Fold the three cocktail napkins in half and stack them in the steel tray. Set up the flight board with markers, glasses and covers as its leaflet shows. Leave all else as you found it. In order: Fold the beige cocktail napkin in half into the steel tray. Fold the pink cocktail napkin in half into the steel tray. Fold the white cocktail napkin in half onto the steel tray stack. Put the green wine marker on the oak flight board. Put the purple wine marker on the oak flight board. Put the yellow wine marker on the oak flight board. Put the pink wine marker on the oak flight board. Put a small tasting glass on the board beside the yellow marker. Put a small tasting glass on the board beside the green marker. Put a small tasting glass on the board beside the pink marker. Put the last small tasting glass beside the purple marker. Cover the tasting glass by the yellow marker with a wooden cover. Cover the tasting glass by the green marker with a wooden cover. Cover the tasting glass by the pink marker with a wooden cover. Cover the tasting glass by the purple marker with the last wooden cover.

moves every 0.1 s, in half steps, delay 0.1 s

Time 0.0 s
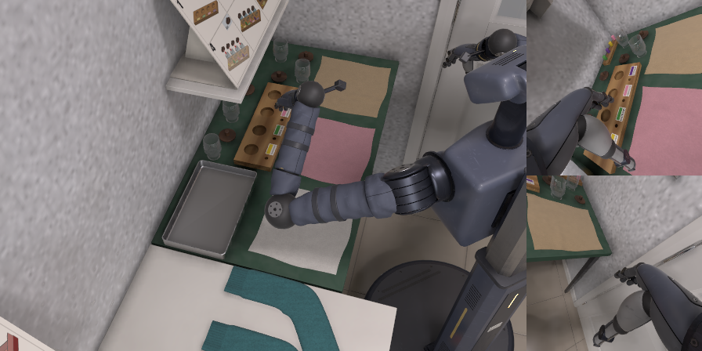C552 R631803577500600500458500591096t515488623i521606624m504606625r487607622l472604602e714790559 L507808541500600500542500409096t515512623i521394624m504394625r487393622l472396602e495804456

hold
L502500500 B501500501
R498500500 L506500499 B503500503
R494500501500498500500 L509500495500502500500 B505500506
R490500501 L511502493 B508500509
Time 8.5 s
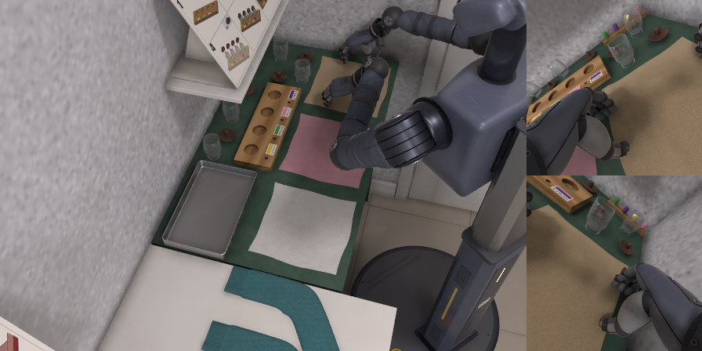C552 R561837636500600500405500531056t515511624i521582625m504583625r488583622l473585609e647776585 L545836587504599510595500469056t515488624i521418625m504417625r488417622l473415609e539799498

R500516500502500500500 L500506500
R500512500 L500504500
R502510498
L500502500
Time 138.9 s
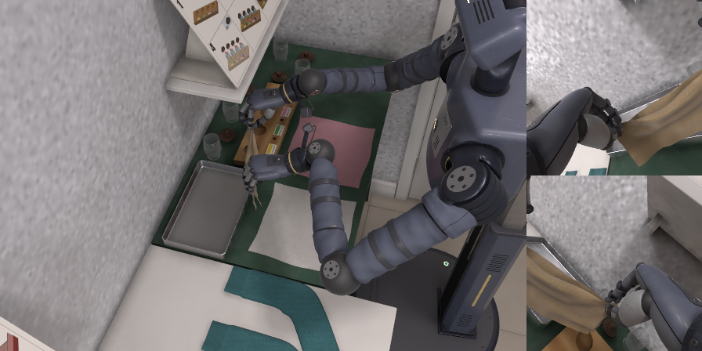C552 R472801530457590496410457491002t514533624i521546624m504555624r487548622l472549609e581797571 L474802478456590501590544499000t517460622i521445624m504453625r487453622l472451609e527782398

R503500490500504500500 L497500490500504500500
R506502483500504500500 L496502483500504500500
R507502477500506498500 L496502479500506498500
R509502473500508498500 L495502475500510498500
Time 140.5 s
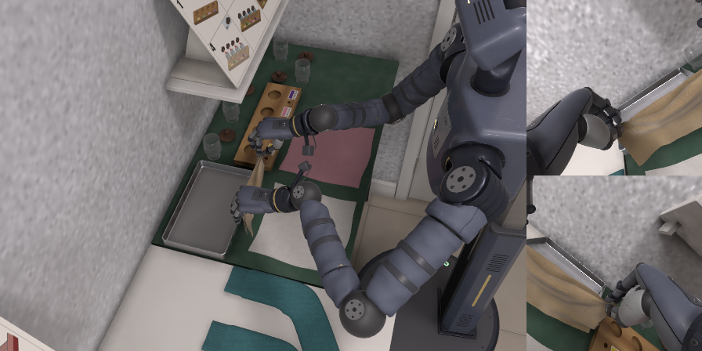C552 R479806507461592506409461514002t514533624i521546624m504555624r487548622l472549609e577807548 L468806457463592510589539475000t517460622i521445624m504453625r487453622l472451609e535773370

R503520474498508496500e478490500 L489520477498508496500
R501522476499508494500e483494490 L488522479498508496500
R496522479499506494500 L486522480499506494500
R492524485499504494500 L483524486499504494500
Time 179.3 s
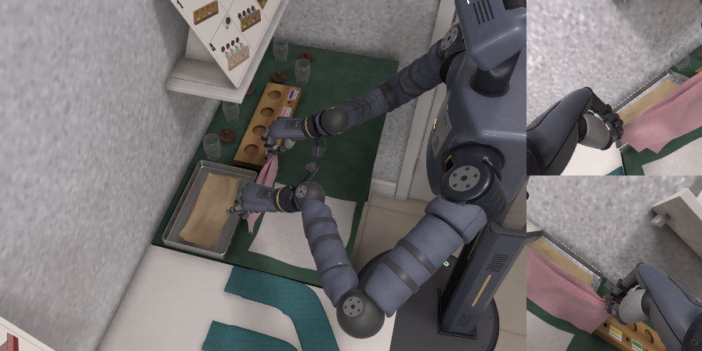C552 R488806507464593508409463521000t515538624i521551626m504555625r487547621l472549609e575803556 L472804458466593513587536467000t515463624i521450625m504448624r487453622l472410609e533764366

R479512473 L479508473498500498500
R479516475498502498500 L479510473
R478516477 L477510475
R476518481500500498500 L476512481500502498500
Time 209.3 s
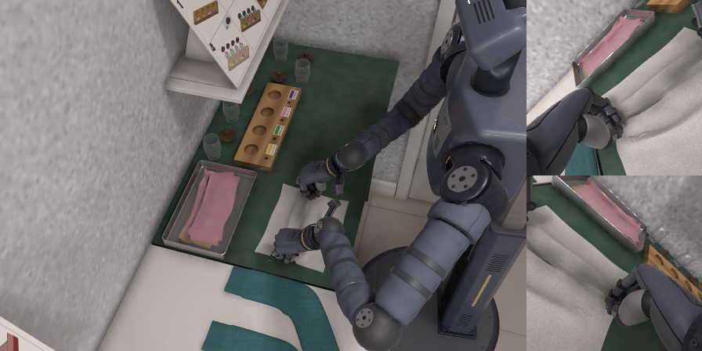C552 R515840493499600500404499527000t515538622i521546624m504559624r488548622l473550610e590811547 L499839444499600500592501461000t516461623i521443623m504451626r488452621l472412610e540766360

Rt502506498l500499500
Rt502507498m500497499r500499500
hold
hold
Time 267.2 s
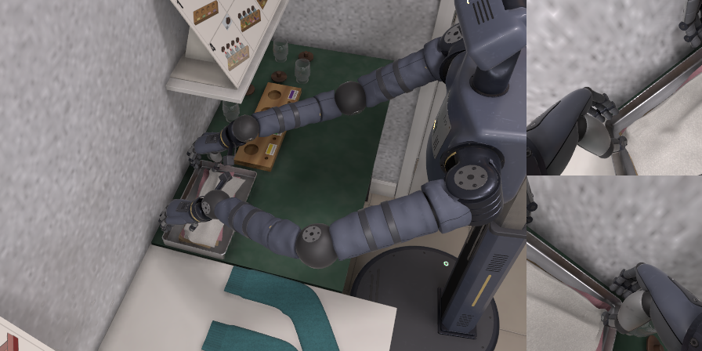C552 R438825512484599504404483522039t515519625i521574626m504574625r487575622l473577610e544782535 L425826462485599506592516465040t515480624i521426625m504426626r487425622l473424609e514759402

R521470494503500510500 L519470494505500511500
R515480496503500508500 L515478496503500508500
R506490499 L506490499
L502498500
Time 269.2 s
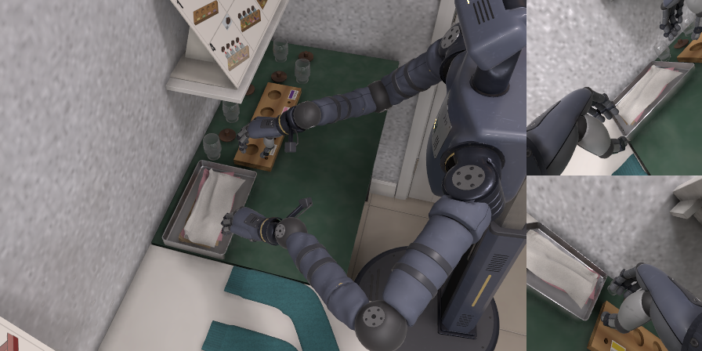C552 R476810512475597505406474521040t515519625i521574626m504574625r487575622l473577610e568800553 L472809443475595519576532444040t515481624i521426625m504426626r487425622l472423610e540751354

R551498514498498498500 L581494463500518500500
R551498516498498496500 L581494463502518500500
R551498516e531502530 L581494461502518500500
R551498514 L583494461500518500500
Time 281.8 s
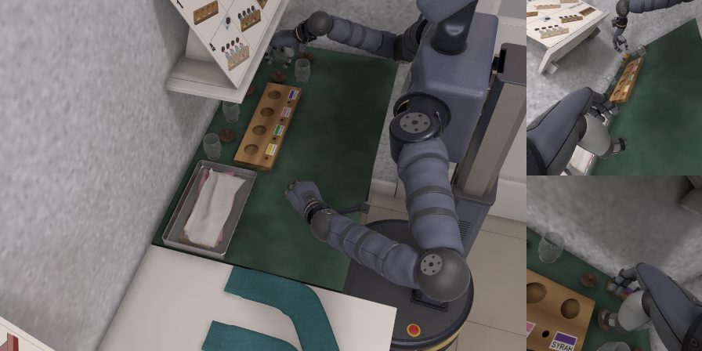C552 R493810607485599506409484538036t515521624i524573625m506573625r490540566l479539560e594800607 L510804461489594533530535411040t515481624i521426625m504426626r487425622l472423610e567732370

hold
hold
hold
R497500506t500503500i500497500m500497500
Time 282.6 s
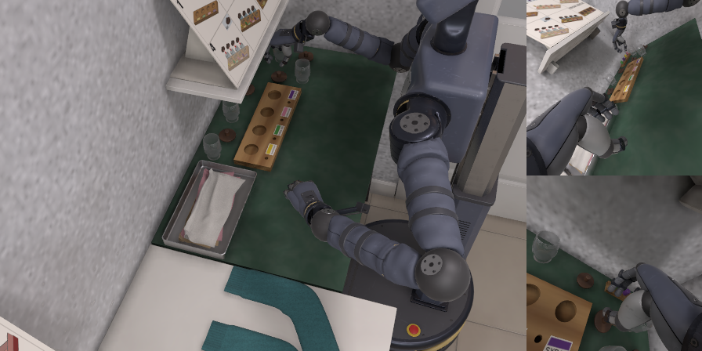C552 R490811610485599507409483538027t515526624i524569625m506569625r490540566l478539559e592804601 L510804461489594533530535411040t515481624i521426625m504426626r487425622l472423610e567732370

R474508533502506504500i500501500m500501500r500500501
R472510535502506504500m500502501
R472510535504506504500t500498500
R474510533504506504500
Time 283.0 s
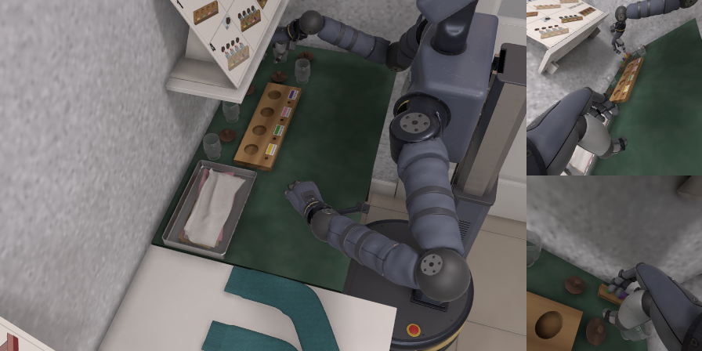C552 R485813617482598509411480542029t515525625i524569625m506569625r490540566l478539559e589803601 L510804461489594533530535411040t515481624i521426625m504426626r487425622l472423610e567732370

R474510533501504506500
R474512533501504506500
R472512533504506504500
R472514533
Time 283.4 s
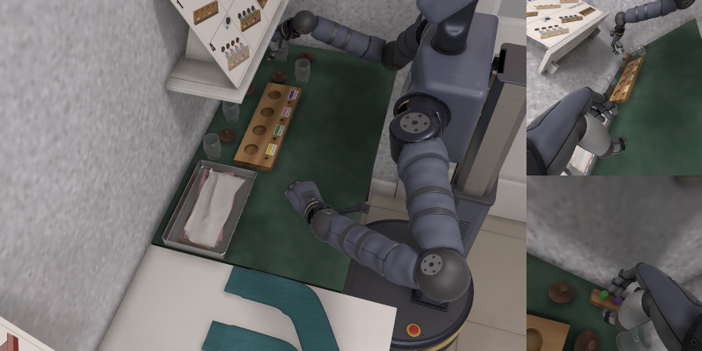C552 R479815624479597511414477545029t515525624i524569625m506569625r490540566l478539559e586802602 L510804461489594533530535411040t515481624i521426625m504426626r487425622l472423610e567732370

R473518529502504502500
R473524527
R473526523502502502500
R478526520
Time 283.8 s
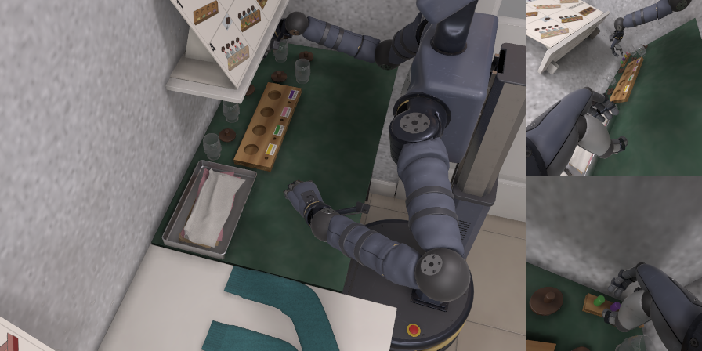C552 R473820630478597512415475547029t515525624i524569625m506569625r490540566l478539559e581801601 L510804461489594533530535411040t515481624i521426625m504426626r487425622l472423610e567732370

R482522514500500502500
R487518511
R491512507
hold
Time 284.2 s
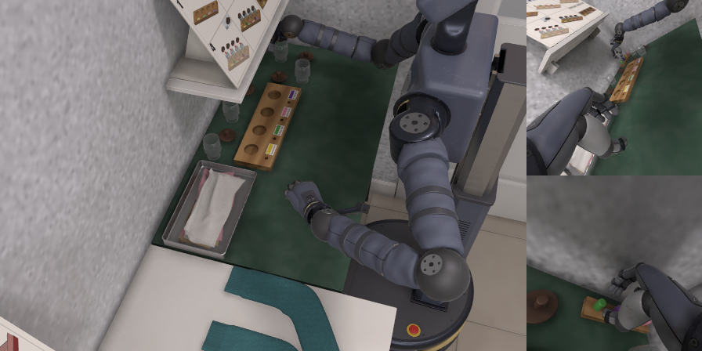C552 R469824633477597512415474547029t515525624i524569625m506569625r490540566l478539559e578800601 L510804461489594533530535411040t515481624i521426625m504426626r487425622l472423610e567732370

hold
R500500500
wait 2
R500502500
R498506500
R498510500
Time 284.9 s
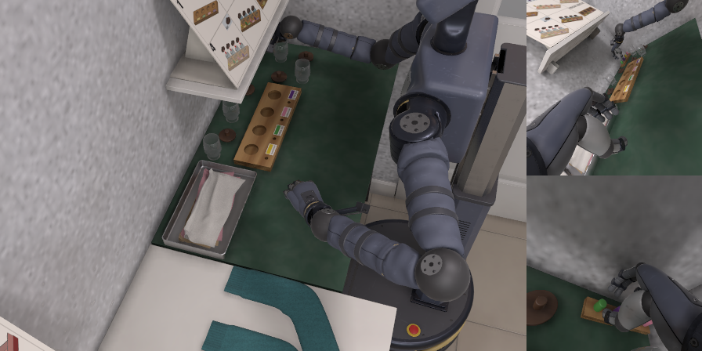C552 R469825634477597513415474547029t515525624i524569625m506569625r490540566l478539559e578800601 L510804461489594533530535411040t515481624i521426625m504426626r487425622l472423610e567732370

R496512502
R496516502500502500500
R494520501
R496522500
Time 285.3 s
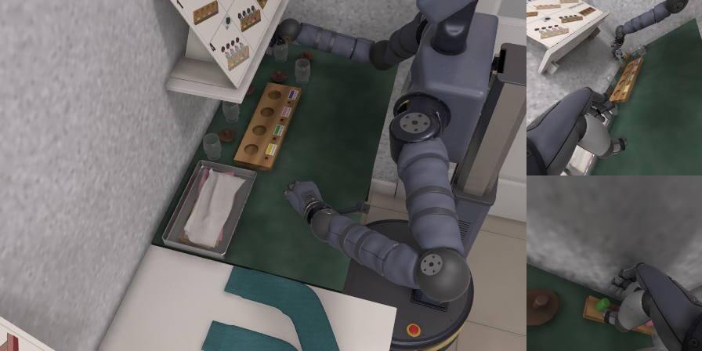C552 R468828634477597513416474547029t515525624i524569625m506569625r490540566l478539559e577800600 L510804461489594533530535411040t515481624i521426625m504426626r487425622l472423610e567732370

R498520500
R500520500
R500516500
R500512500
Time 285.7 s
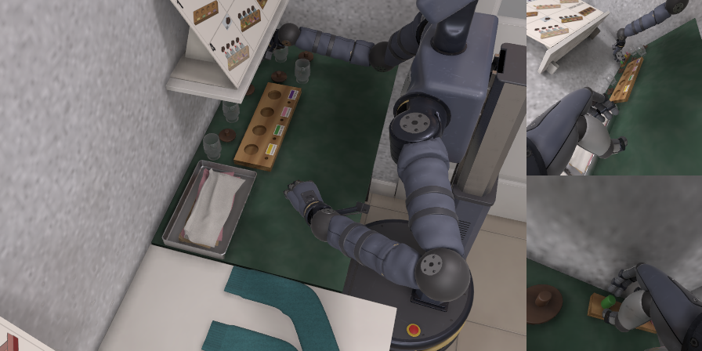C552 R467832634478597513416474547029t515525624i524569625m506569625r490540566l478539559e577801599 L510804461489594533530535411040t515481624i521426625m504426626r487425622l472423610e567732370

R500508500
hold
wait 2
Rt500505500i500496500m500495500
hold
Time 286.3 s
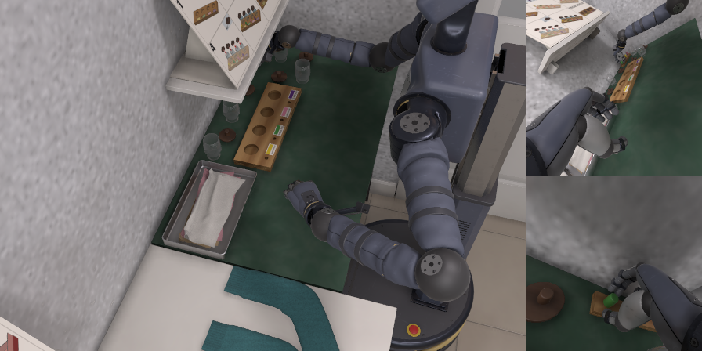C552 R467834634478597513416474547029t515525624i524569625m506569625r490540566l478539559e577801598 L510804461489594533530535411040t515481624i521426625m504426626r487425622l472423610e567732370

Ri500496500m500495500
Rt500504500i500496500m500495500
Rt500503500i500496500m500495500
Rt500503500i500496500m500495500
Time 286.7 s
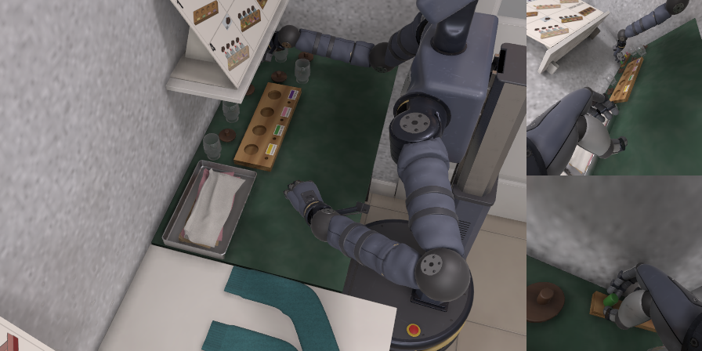C552 R467834634477597513416474547019t515530624i524565625m506563625r490540566l478539559e577801598 L510804461489594533530535411040t515481624i521426625m504426626r487425622l472423610e567732370

Rt500504500i500496500m500495500
Rt500499500i500496500m500500499
Ri500495500m500501500
Rt500505499i500499500m500497499
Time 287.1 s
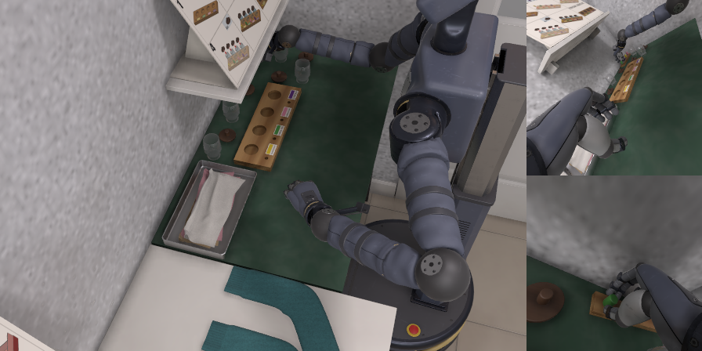C552 R467834634477597513416474547014t515531625i524561625m506560626r490540566l478539559e577801598 L510804461489594533530535411040t515481624i521426625m504426626r487425622l472423610e567732370

Rt501513497i499497499m500493498r500500498l501501498
Rr500500497
Rt501512497i499496498l501501497
Rt501512496i499495498r500500497
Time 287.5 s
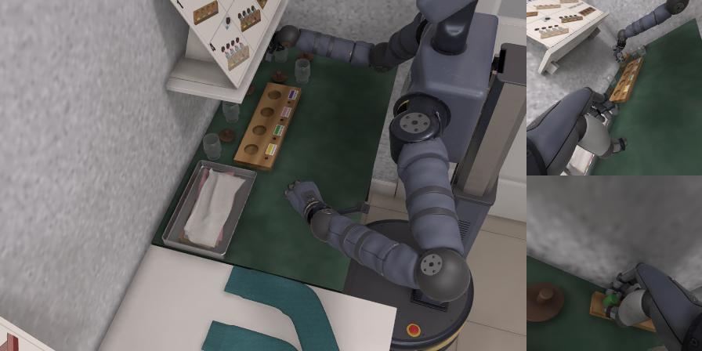C552 R467834634477597513416474547012t515533624i524560626m506559625r490540565l479540558e577801598 L510804461489594533530535411040t515481624i521426625m504426626r487425622l472423610e567732370

Rm499493497r500500497l500500498
Rr500500497l500500498
Rr500500497l500500498
hold
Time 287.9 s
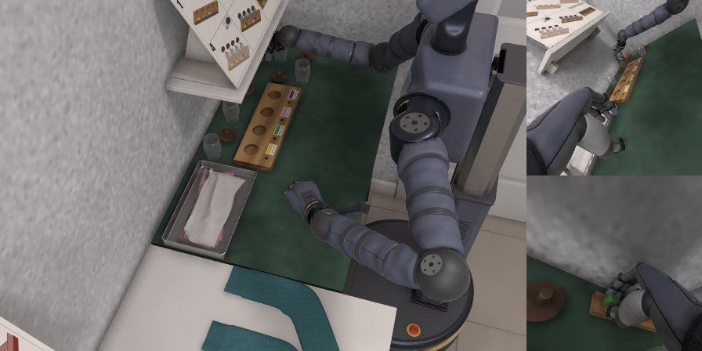C552 R467834634478597513416474547011t516533624i524560625m506559625r490540561l479540555e577801598 L510804461489594533530535411040t515481624i521426625m504426626r487425622l472423610e567732370

Rr500500497l500501498
R500498500
R500496500
R500492500t500512496r499501499l500501498
R500488500
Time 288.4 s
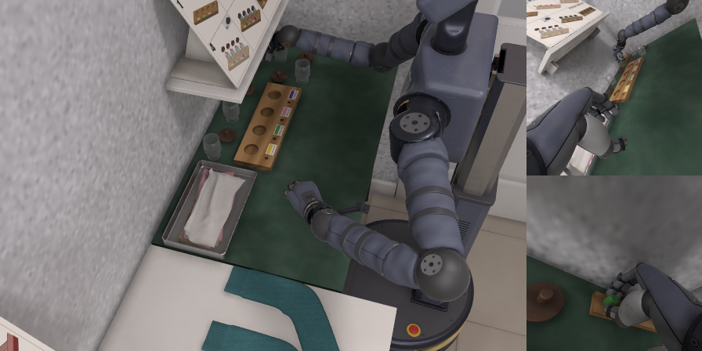C552 R467833634477597513416474547011t516533624i523560625m506559625r491540558l479541553e577801598 L510804461489594533530535411040t515481624i521426625m504426626r487425622l472423610e567732370

R500484500
R500482500r500501499
R500482500
R500480500
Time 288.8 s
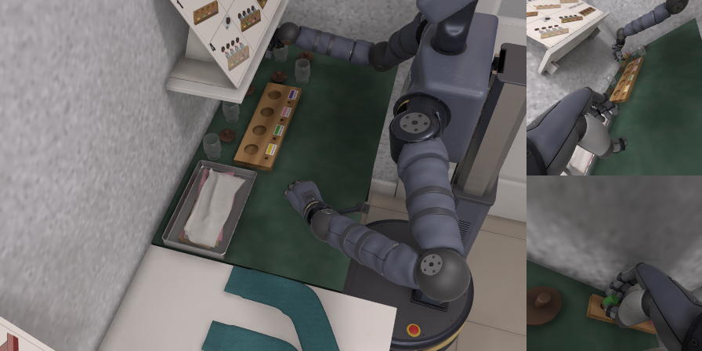C552 R467830634477597513416474547011t516533624i523560625m506559625r490541557l478542551e577801599 L510804461489594533530535411040t515481624i521426625m504426626r487425622l472423610e567732370

R500480500r500502499
R500480500
R500482500
R500484500
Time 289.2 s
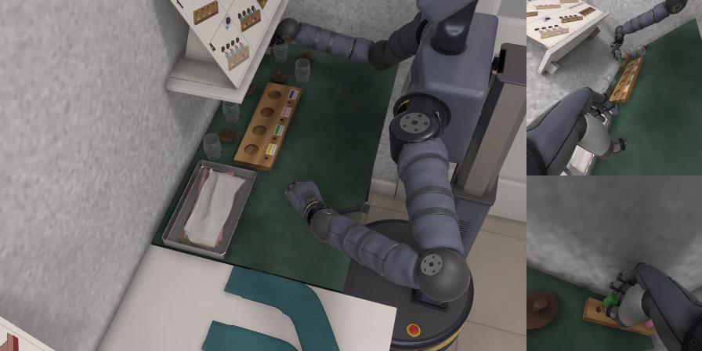C552 R467826634478597513416474548011t516533624i523560625m506559625r490543556l478542551e576800600 L510804461489594533530535411040t515481624i521426625m504426626r487425622l472423610e567732370

R500488500
R500490500
hold
hold
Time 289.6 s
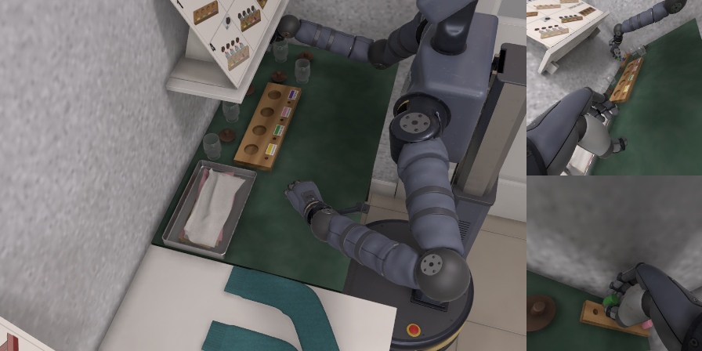C552 R467823634478597513416474548011t516533624i523560625m506559625r490543556l478542551e576799600 L510804461489594533530535411040t515481624i521426625m504426626r487425622l472423610e567732370

Rt499511496
hold
hold
R507496491500498500500
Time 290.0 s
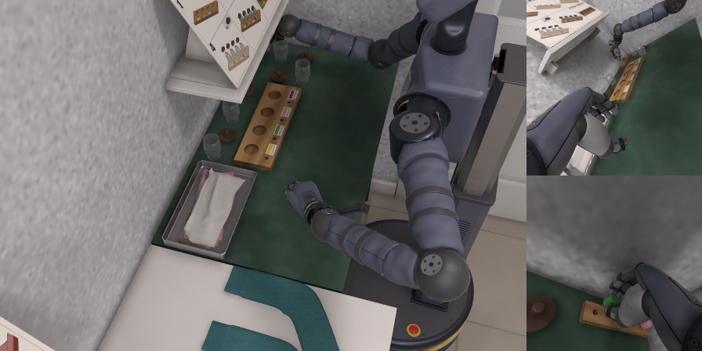C552 R467823634478597513416474547011t515533624i523560625m506559625r490543556l478542551e576799600 L510804461489594533530535411040t515481624i521426625m504426626r487425622l472423610e567732370

R514492481
R521488470500498500500t500512497i499495498
R528486463500496500500t500513497
R534484451500496500500m500493497
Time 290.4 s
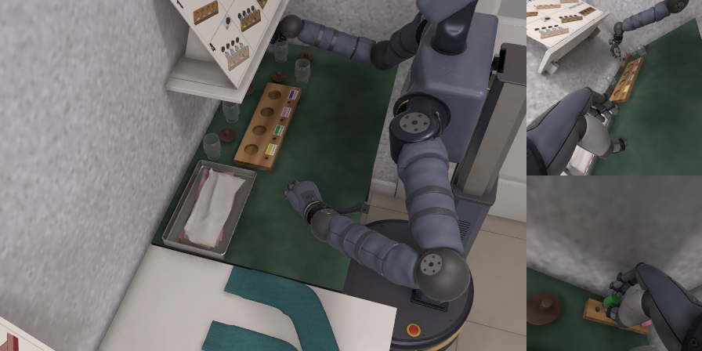C552 R470822630477597513415474546011t515533624i523559625m506559625r490543556l478542551e578801600 L510804461489594533530535411040t515481624i521426625m504426626r487425622l472423610e567732370

R537484440500496500500t500514496i499495498
R532488431500494498500t501515495i499494498
R526492426498492498500t501516494i499493498m500491496
R520498426498492500500
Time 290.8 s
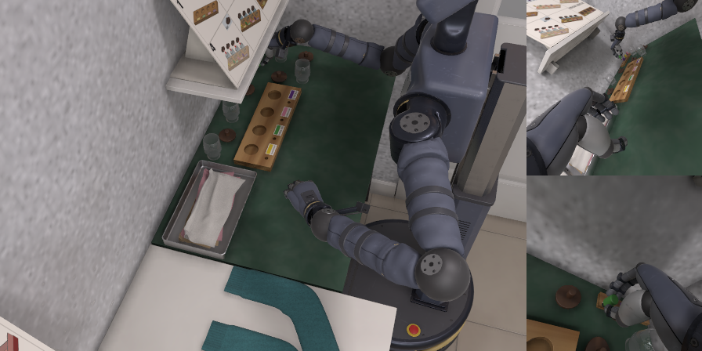C552 R477818618477597512414474543011t515533624i523559625m506559625r490543556l478542551e585805597 L510804461489594533530535411040t515481624i521426625m504426626r487425622l472423610e567732370

R516502425500494500500t501516495
R517502423500494500500
R517502423500492500500
R515502423500492500500
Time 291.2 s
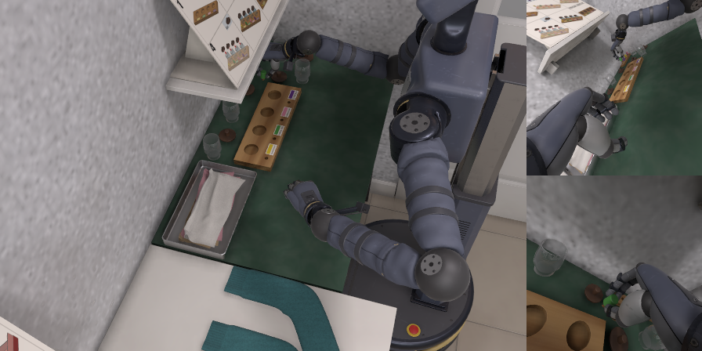C552 R481818602476597511412474539011t515533624i523559625m506559625r490543556l478542551e589809591 L510804461489594533530535411040t515481624i521426625m504426626r487425622l472423610e567732370

R515502423498494498500
R514502425498494500500
R516502425500492500500e509510475
R517502423500492500500e507508475
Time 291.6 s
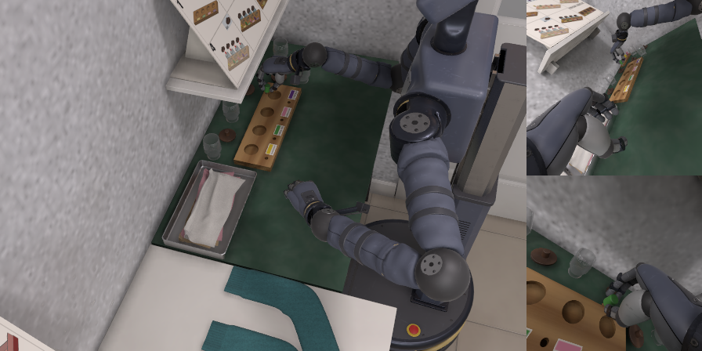C552 R484819585476597509410474535011t515533624i523559625m506559625r490543556l478542551e591812584 L510804461489594533530535411040t515481624i521426625m504426626r487425622l472423610e567732370

R515502423500494500500e504504486
R514506425500494500500e500500496
R512510427500492500500e499502492
R508516426498492500500e496500496
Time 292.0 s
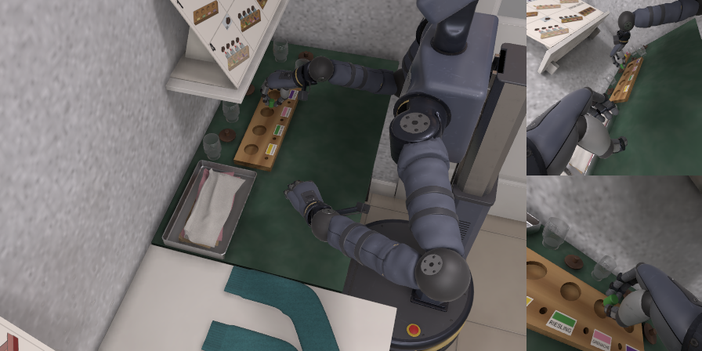C552 R488819569475597508408474530011t515533624i523559625m506559625r490543556l478542551e592813581 L510804461489594533530535411040t515481624i521426625m504426626r487425622l472423610e567732370

R506522426498492500500e492500495
R505522438500494500500e490498501
R504520448500496500500e487496505
R500516462500496500500e490496501
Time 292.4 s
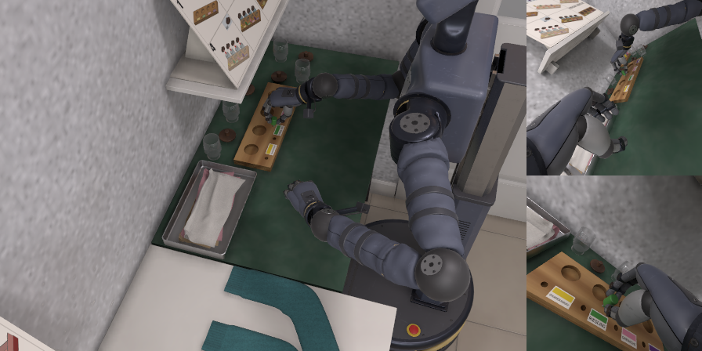C552 R489824553475597507407474525011t515533624i523559625m506559625r490543556l478542551e591813580 L510804461489594533530535411040t515481624i521426625m504426626r487425622l472423610e567732370

R501512474
R502504486
R500502496
hold
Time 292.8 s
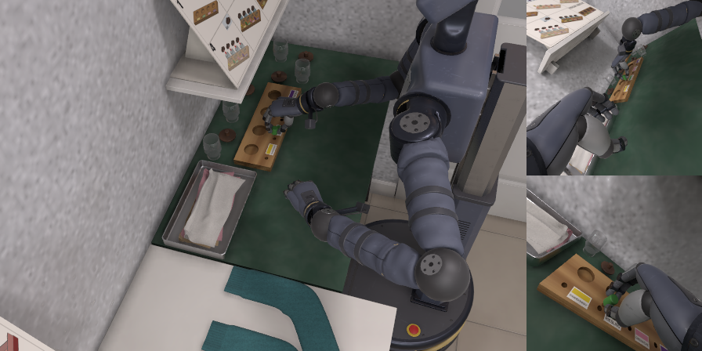C552 R489826547475597506406474523011t515533624i523559625m506559625r490543556l478542551e590813579 L510804461489594533530535411040t515481624i521426625m504426626r487425622l472423610e567732370

hold
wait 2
R500500500500500498500
R500502500500500496500
R498506500501500494500e485496506
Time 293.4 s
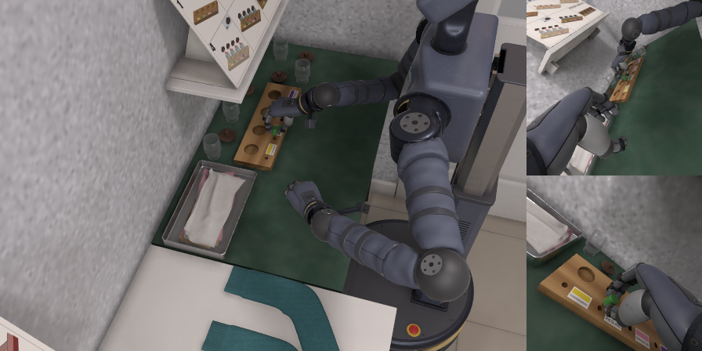C552 R489826547476597506406475523011t515533624i523559625m506559625r490543556l478542551e590813579 L510804461489594533530535411040t515481624i521426625m504426626r487425622l472423610e567732370

R498508500499500492500e481494512
R498508500499500490500e478492514
R498506500501500490500e479490512
R498506500501500492500e485494508
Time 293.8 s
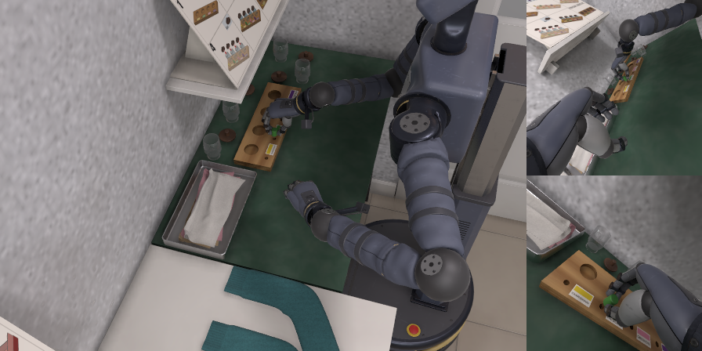C552 R489828547482598506405481523011t515533624i523559625m506559625r490543556l478542551e586812581 L510804461489594533530535411040t515481624i521426625m504426626r487425622l472423610e567732370

R498504500
R500504500500500498500
hold
hold
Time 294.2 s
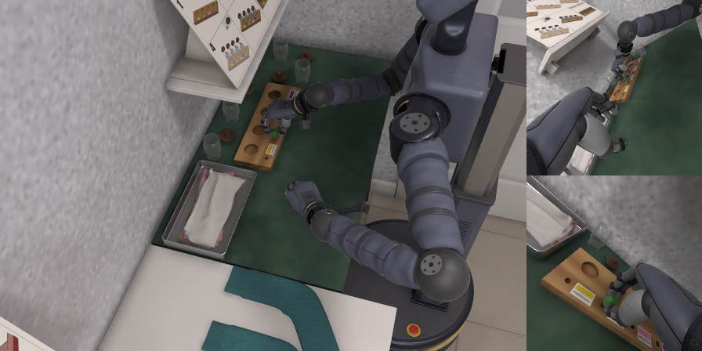C552 R489829547485599507404483523011t515533624i523559625m506559625r490543556l478542551e584811581 L510804461489594533530535411040t515481624i521426625m504426626r487425622l472423610e567732370

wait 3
R500500500
R500502500
R500504500
R500504500
R500506500
R500506500
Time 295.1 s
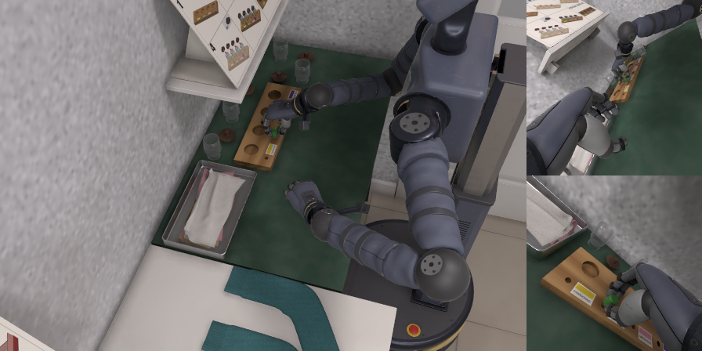C552 R489830547485599507404483523011t515533624i523559625m506559625r490543556l478542551e584811581 L510804461489594533530535411040t515481624i521426625m504426626r487425622l472423610e567732370

R500506500
R500506500
R500506500
R500506500t502516495
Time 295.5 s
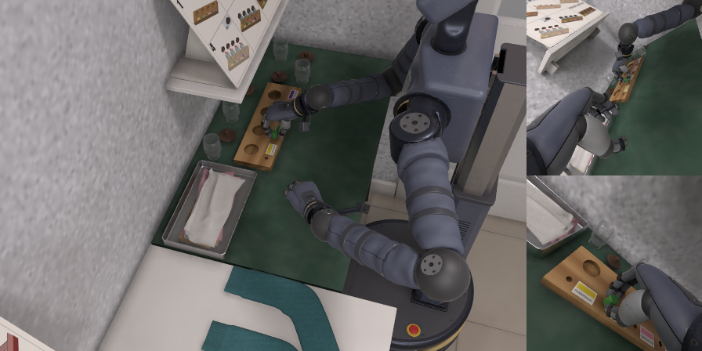C552 R489831547485599507404483523011t515533624i523559625m506559625r490543556l478542551e585811581 L510804461489594533530535411040t515481624i521426625m504426626r487425622l472423610e567732370

R500506500
R500506500
R500506500
hold
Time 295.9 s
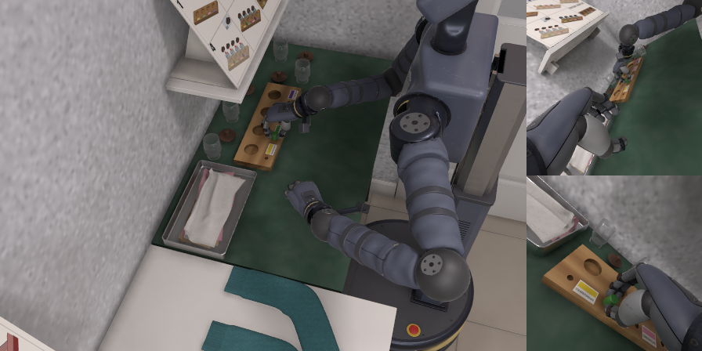C552 R489832547485599507404483523011t515533624i523559625m506558625r490543556l478542551e585811581 L510804461489594533530535411040t515481624i521426625m504426626r487425622l472423610e567732370

R500504498
hold
hold
R500506500
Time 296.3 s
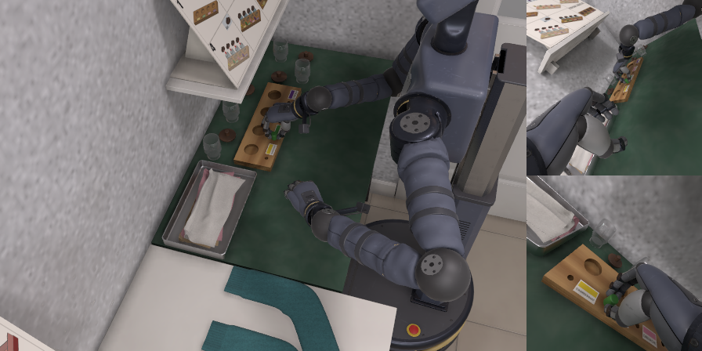C552 R489832547484599507404483523011t515533624i523559625m506558625r490543556l478542551e585811581 L510804461489594533530535411040t515481624i521426625m504426626r487425622l472423610e567732370

R500508500
R500510500
hold
R500512500
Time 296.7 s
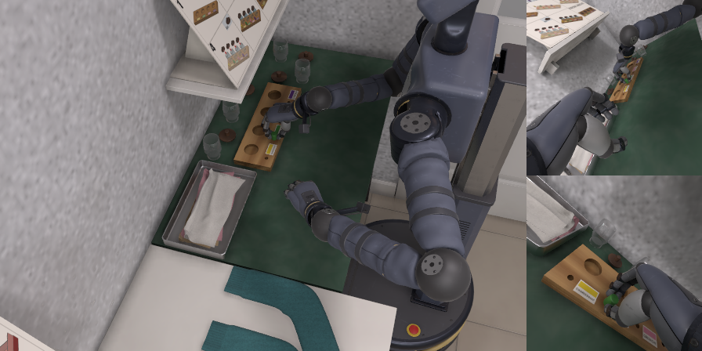C552 R489832547484598507404483523011t515533624i523559625m506558625r490543556l478542551e585811581 L510804461489594533530535411040t515481624i521426625m504426626r487425622l472423610e567732370

hold
hold
R500514500
hold
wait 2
